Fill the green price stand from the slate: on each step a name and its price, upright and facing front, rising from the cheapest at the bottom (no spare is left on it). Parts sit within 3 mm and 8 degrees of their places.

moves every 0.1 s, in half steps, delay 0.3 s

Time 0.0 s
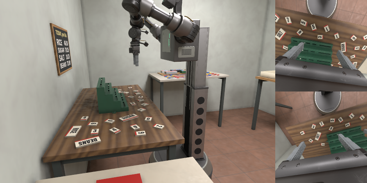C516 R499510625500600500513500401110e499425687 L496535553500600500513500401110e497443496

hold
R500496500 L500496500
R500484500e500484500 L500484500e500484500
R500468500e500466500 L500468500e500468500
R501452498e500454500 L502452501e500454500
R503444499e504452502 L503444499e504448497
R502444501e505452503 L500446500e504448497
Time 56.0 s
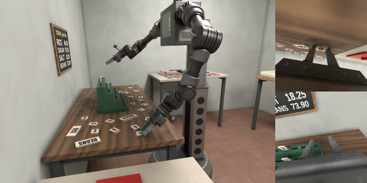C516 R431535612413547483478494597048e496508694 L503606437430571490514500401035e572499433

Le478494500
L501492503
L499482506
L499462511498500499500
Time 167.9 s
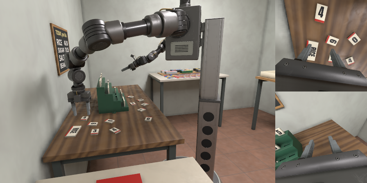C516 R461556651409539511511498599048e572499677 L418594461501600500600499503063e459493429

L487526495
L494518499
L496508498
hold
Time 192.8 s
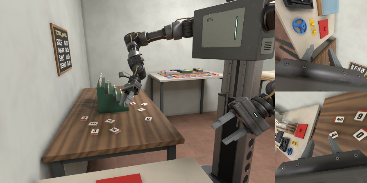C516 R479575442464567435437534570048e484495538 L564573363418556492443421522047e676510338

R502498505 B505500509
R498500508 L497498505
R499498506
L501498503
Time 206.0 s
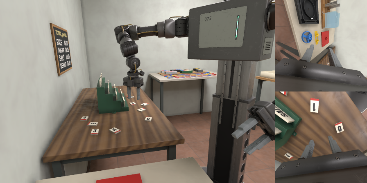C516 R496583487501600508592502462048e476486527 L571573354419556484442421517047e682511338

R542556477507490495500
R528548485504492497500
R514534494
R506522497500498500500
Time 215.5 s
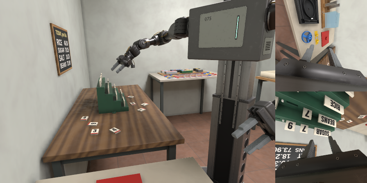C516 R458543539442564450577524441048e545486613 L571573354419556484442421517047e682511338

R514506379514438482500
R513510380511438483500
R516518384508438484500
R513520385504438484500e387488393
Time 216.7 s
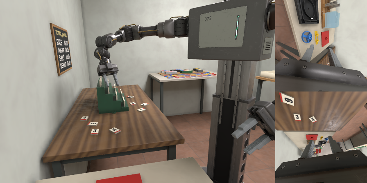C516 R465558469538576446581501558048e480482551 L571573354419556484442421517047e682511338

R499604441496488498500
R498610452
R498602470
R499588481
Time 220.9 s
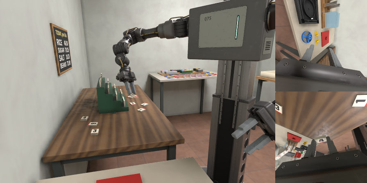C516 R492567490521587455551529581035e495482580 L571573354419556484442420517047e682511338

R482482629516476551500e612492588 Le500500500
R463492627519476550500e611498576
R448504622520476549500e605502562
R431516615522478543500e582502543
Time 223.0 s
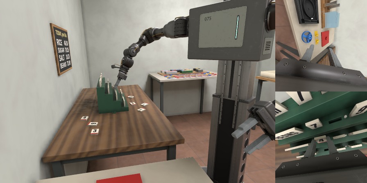C516 R454578557454587482486513598035e525482605 L571573354419556484442421517047e682511338

R495506504499500502500
R497506505500500504500
R501506503500500509500
R504504502501500516500
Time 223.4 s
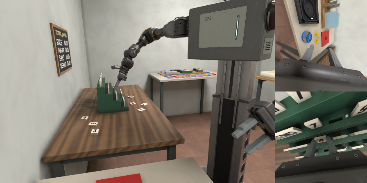C516 R454580558453586481485514598035e524482605 L571573354419556484442421517047e682511338

R504504500501498519500e509498505
R506504501502498517500
R504506500505500516500e491494495
R505506498505500516500
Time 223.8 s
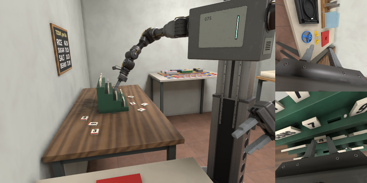C516 R454581558446582481484512598035e526482606 L571573354419556484442420517047e682511338

R505506498507500517500e482496491
R505504498507498517500
R505504498507500513500e473498486
R504504497506500510510
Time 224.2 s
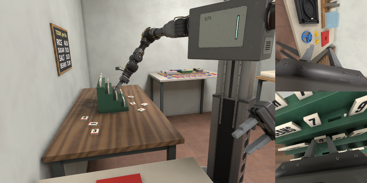C516 R455582558437576483482507598035e523482605 L571573354419556484442421516047e682511338

hold
R501502498503500504500
hold
R502500501500500500500
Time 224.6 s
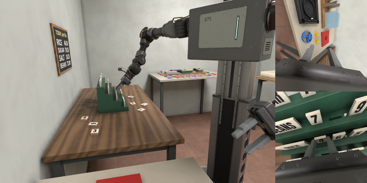C516 R456583558431571487482501598035e519481602 L571573354419556484442421517047e682511338

hold
hold
hold
R500500500
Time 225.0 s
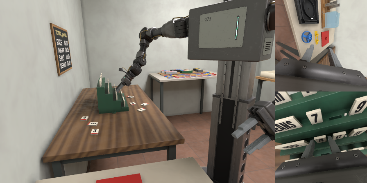C516 R456583558430570487482500598045e519482602 L571573354419556484442421517047e682511338

hold
hold
hold
hold
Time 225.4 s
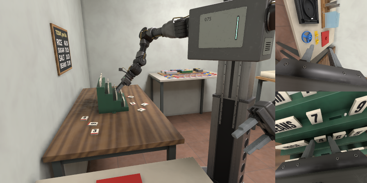C516 R456583558430570487482500598045e519482602 L571573354419556484442421517047e682511338

hold
hold
R508496502
R519488503e511492508
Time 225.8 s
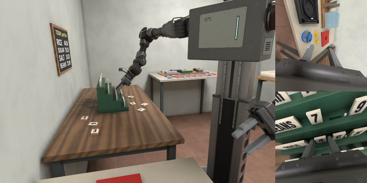C516 R456583558430570487482500598045e519482602 L571573354419556484442421517047e682511338

R535474507e523478517
R546462506498500499500e535464519
R554446508490504493500e551446527
R553432503481510485503e567434531
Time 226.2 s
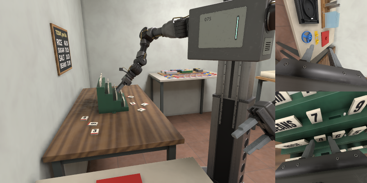C516 R459581558430570487482500598045e522479604 L570573354419556484442421517047e682510338

R554426501468518474500
R555430499459524465500
R553446498453530455500
R549462496453534448500
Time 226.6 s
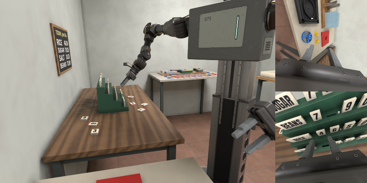C516 R469570559435574484487510599047e535467610 L571573354419556484442421517047e682511338

R543482495454538442500
R539500494455542436500
R535522493459546431500
R529542492466546428500e455528492
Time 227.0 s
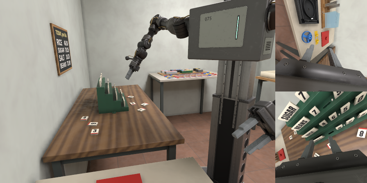C516 R480559559455584470516541590048e543455610 L571573354419556484442420517047e682511338

R521566491472546424500
R515586490478546425500
R508602489486540432500
R501610489493534440500
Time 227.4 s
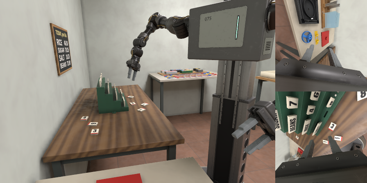C516 R487564557486588456563543565048e534459608 L571573354419556484442420517047e682510338

R497604492496524455500
R495592493499516468500
R493572496500510482500
R495556497
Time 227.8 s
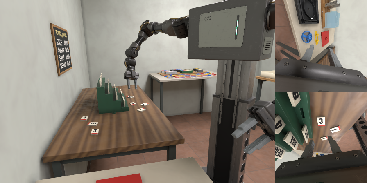C516 R488586555513584447591511540048e514475599 L571573354419556484442421517047e682511338

R496536498
R496522498
hold
hold
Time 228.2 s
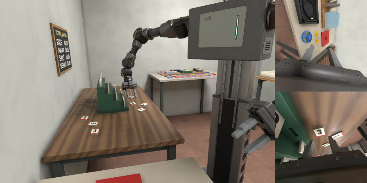C516 R487600554520582446594500535048e506485592 L570573354419556484442421517047e682511338

hold
R500514500
R500526500
R501528498
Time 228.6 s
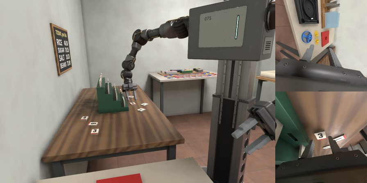C516 R486602554519582446594501535048e506486592 L571573354419556484442421517047e682511338

R500522500500500500479
R502512501
R502504501
hold
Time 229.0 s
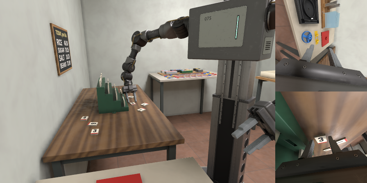C516 R486607554520582446594500535048e504489589 L570573354419556484442421517047e682511338

hold
hold
R500498500
R500490500
R503478499
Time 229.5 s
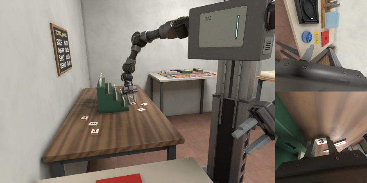C516 R487607554519582446594501535035e504490589 L571573354419556484442421517047e682511338

R504460502
R498440504500498504500
R482420513501488521500
R464410517501476541500
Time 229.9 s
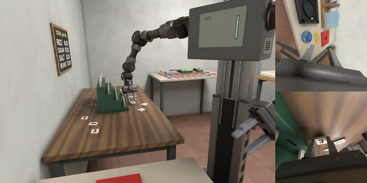C516 R487603554519582446594501535035e506486591 L571573354419556484442421517047e682511338

R449412523505464559500e564438547
R440418525511456569500e563448540
R432428526518452573500
R430436526523452573500
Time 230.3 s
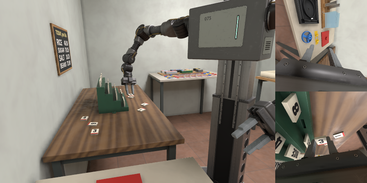C516 R481586557505586450584523548035e516474600 L571573354419556484442421517047e682511338

R428442526530452572500
R429448524535452568500
R426452525541454564500
R424458524544456559500
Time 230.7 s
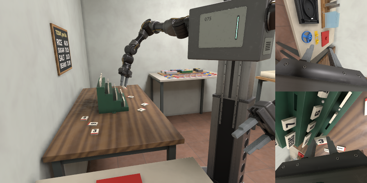C516 R466572563475589461543546577035e526465605 L571573354419556484442421517047e682511338

R425468522543462552500
R430480518539470543500e490512497
R437498512528480528500
R445510505518488516500
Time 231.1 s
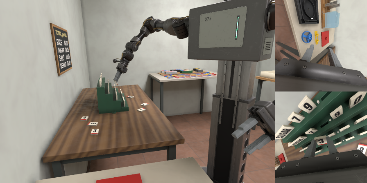C516 R451563568449582475499529596035e527462605 L571573354419556484442420517047e682511338

R462514503
R480514499
R493508501
hold
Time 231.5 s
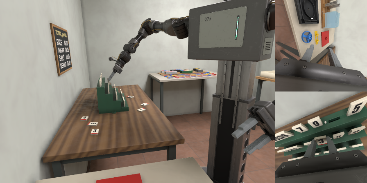C516 R440564569440577481486514598035e522466603 L571573354419556484442421517047e682511338

hold
hold
hold
R501502498
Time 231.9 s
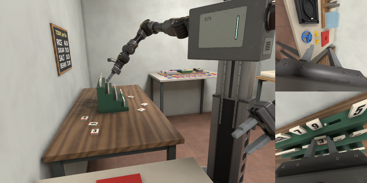C516 R439565569440577481486514598035e521467603 L571573354419556484442421517047e682511338

R501506498
R501510498501498503500
R497510501
R495506502
R495506504499502502500
R497504505499500506500
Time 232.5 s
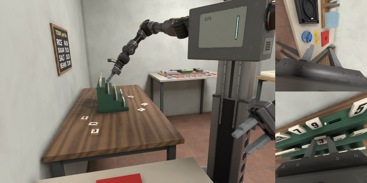C516 R439567569439577480485513598035e520468603 L571573354419556484442421517047e682511338

R503504504500500513500
R504504502500500518500
R506506501501498519500
R504506500504498518500
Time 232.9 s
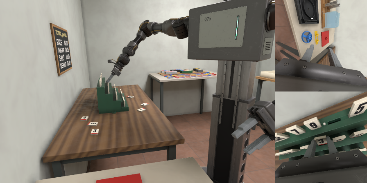C516 R438568570437575480485513598035e520469602 L571573354419556484442421517047e682511338

R505504498507498517500
R505504498507500517500
R505504498507500517500
R505506498508500515500
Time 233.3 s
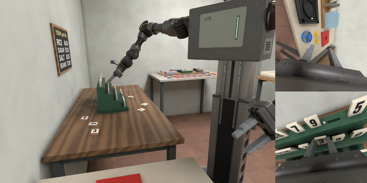C516 R439569570428567481482509598035e519470602 L571573354419556484442421517047e682511338

R505506498507500513500
R504504497504500509510
hold
hold
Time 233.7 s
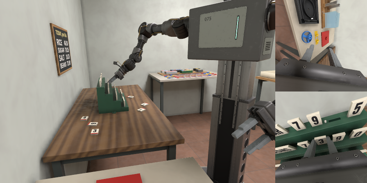C516 R440570570421559484482502598035e517473601 L571573354419556484442421517047e682511338

hold
hold
hold
hold
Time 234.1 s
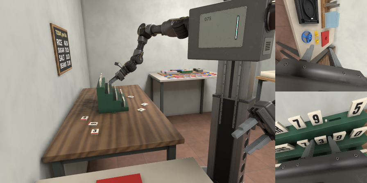C516 R441570569419557485482500598045e516474600 L571573354419556484442421517047e682511338

hold
hold
hold
R508496502
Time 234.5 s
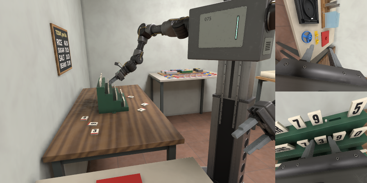C516 R441570569419557485482500598045e516474600 L571573354419556484442421517047e682511338

R519490503
R537480503
R553472498500498500500
R568468477504494497500e535470519
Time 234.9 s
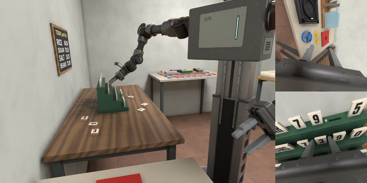C516 R442570570419557485482500598045e517473601 L570573354419556484442421517047e682511338

R575470447505486494503
R571476411507474490500
R561486387509464487500
R545498375512458486500
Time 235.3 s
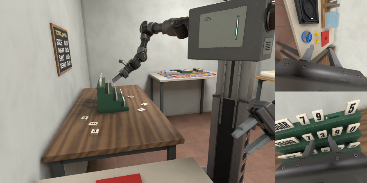C516 R453564567420558484479499598045e524467604 L571573354419556484442421517047e682511338

R532506370512454486500
R521512369512452486500
R513514371509450487500
R503518373506450488500
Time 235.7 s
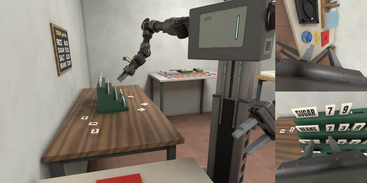C516 R465562544431566470455494589048e522466603 L571573354419556484442420517047e682511338

R494522373506450489500
R488526372505450491500
R483528374501452494500
R478532378500452496500
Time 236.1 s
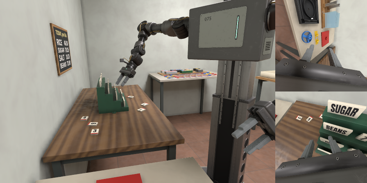C516 R467565517451574453427494568048e511475597 L571573354419556484442421517047e682511338

R473536380498454495500e432566415
R468538384497456496500
R464540388496460498500
R463544395494462499500
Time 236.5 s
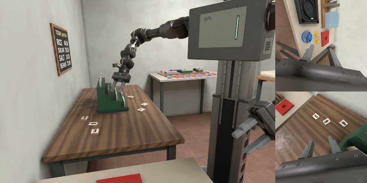C516 R463572492473576441408497538048e498490582 L571573354419556484442421517047e682511338

R460544404494466499500
R460544413494470499500
R460546425496476500500
R462546435496482500500
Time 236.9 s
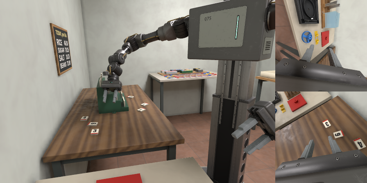C516 R455580469493574433401500510048e487501561 L571573354419556484442421517047e682511338

R463546442496486503500
R469544456497490501500
R473542470499494502500
R479538480
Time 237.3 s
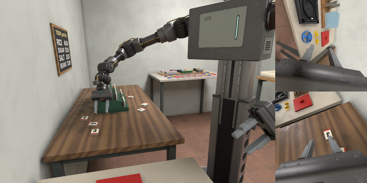C516 R447590453505571430400501493048e482509540 L571573354419556484442421517047e682511338

R488534489
R493524496
R496516500
R499508502
